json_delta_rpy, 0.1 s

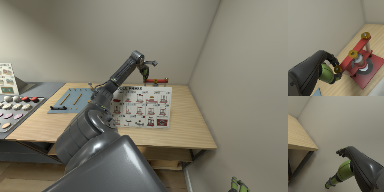R 368 -135 72, 58 0 -81, 81 -2 58, 96, tips 15 -12 123, 21 106 124, 4 106 125, -13 107 122, -28 104 102. L 489 569 238, 0 0 -100, -84 -54 0, 25, tips 17 -27 124, 23 -67 126, 7 -67 125, -10 -40 65, -22 -39 58. Base. Head 51 43. Camera 73 67 647, 46 57 -68, 78 -63 0

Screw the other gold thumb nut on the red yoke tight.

{"left": {"position": {"x": 0.3, "y": 0.1, "z": 0.4}, "rotation": {"roll": 0.2, "pitch": 0.1, "yaw": 0.3}, "grip": 0.23, "thumb": {"thumb_x": -0.1, "thumb_y": -3.2, "thumb_z": -0.6}}}
